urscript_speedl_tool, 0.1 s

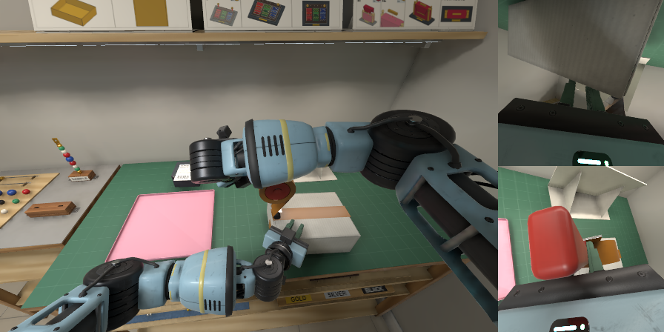R 14 339 399, 41 65 64, 82 -57 4, 22. L 150 510 337, 52 27 81, -84 1 54, 20. Base. Camera 627, 0 62 78, 100 0 0

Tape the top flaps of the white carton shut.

speedl(in_tool([0.034, -0.122, -0.035, -0.32, 0.01, -0.16]), a=5) # right
rq_move(255) # right
speedl(in_tool([0.000, 0.000, 0.000, 0.00, 0.00, 0.00]), a=5) # left
rq_move(209) # left
set_base([0.000, 0.000, 0.00])
